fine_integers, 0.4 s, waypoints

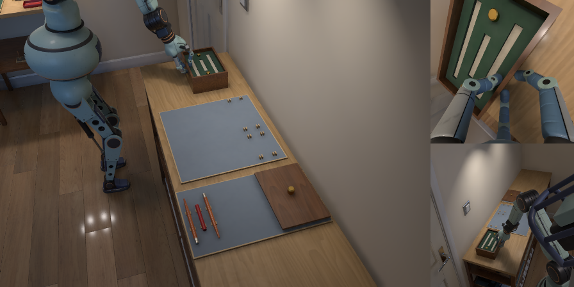R 459 -314 77, 44 0 -90, -90 1 -44, 30, tips 0 -8 147, 23 20 148, -23 20 147. Base. Camera 182 -1764 952, 19 71 -67, 96 -28 -3
45915,-31439,7738,-19616,19770,-4480,3016,0,-847,14689,2311,1971,14754,-2323,1962,14731,0,0,0

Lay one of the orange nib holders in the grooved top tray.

45918,-31430,7752,-19608,19757,-4493,7548,0,-4300,14661,3964,2327,14715,-3968,2312,14680,0,-18,0
